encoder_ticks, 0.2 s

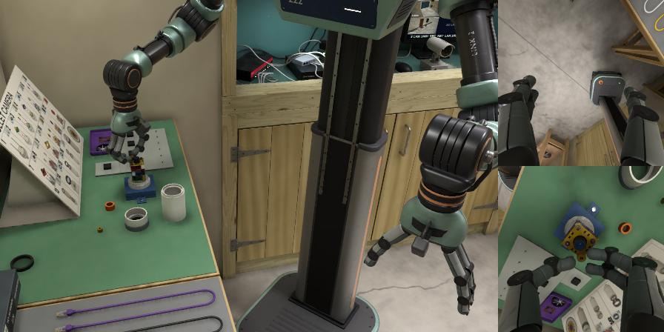R joints -17 40 102 38 -80 7, 345 -423 936, 3 0 -100, 100 1 3, 13, tips 0 -16 129, 12 15 131, -12 13 130. L joints 18 27 96 29 -114 93, 489 382 1089, 0 0 -100, 0 -100 0, 126, tips 0 75 145, 12 -74 147, -12 -74 147. Torso joints 931. Base. Camera 1090 475 1627, -70 -48 -53, -58 82 3
1855,2508,3205,2486,1133,2132,13,0,-16,129,12,15,131,-12,13,130,2258,2359,3145,2372,750,3109,126,0,75,145,12,-74,147,-12,-74,147,931,0,0,2048

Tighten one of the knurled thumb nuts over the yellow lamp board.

1853,2513,3203,2497,1141,2048,13,0,-16,129,12,15,131,-12,14,130,2258,2359,3145,2372,750,3109,126,0,75,145,12,-74,147,-12,-74,147,931,0,0,2048
